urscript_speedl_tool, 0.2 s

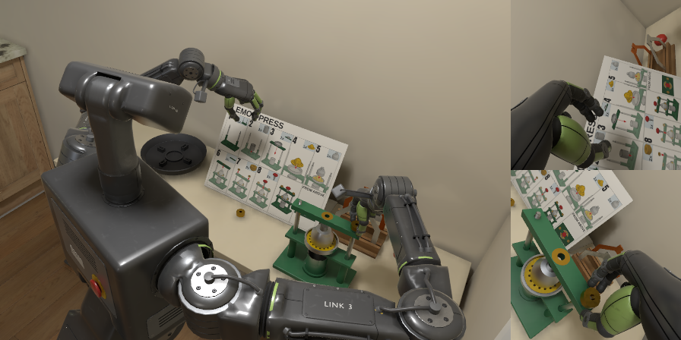R 301 740 744, 1 100 -1, 6 1 100, 32, tips 15 23 124, 24 70 125, 6 70 125, -10 41 64, -22 39 56. L 14 643 1061, 22 95 22, -97 23 -2, 34, tips 14 -22 124, 24 -71 125, 6 -71 125, -10 -40 66, -21 -39 60. Base. Camera 977, 4 62 78, 100 -7 0

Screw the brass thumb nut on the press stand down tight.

speedl(in_tool([0.002, 0.003, -0.001, -0.03, 0.01, -0.67]), a=5) # right
rq_move(172) # right
set_thumb([0.000, 0.000, 0.000]) # right
set_index([0.000, 0.000, 0.000]) # right
set_middle([0.000, 0.000, 0.000]) # right
set_ring([0.000, -0.001, 0.007]) # right
set_little([0.006, -0.003, 0.003]) # right
speedl(in_tool([-0.002, -0.001, 0.002, 0.00, 0.00, 0.00]), a=5) # left
rq_move(164) # left
set_thumb([0.000, 0.000, 0.000]) # left
set_index([0.000, 0.000, 0.000]) # left
set_middle([0.000, 0.000, 0.000]) # left
set_ring([0.000, 0.000, 0.000]) # left
set_little([0.000, 0.000, 0.000]) # left
set_base([0.000, 0.000, 0.00])
